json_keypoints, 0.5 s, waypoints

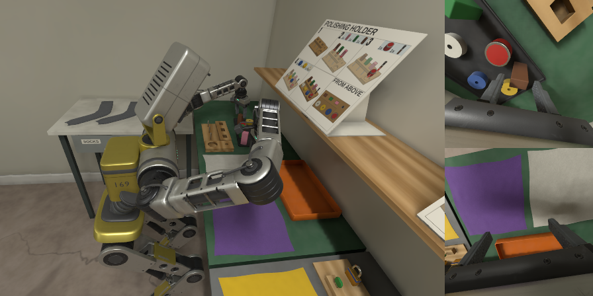R 394 -86 185, 0 0 -100, 0 100 0, 110. L 530 533 84, 15 8 -99, -45 89 0, 56. Base. Camera 95 -673 661, 22 80 -55, 97 -22 8
{"right": {"points": [393.9, -85.7, 305.4, 394.0, -150.7, 185.4, 394.0, -20.7, 185.5]}, "left": {"points": [511.4, 524.2, 202.7, 512.5, 567.2, 84.5, 546.7, 499.7, 84.5]}, "base": [0.0, 0.0, 0.000]}

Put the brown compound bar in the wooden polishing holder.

{"right": {"points": [394.0, -85.4, 305.3, 394.0, -150.4, 185.3, 394.0, -20.4, 185.3]}, "left": {"points": [515.0, 526.2, 179.7, 516.5, 569.6, 61.6, 550.8, 502.1, 61.5]}, "base": [-0.1, 0.0, 0.000]}
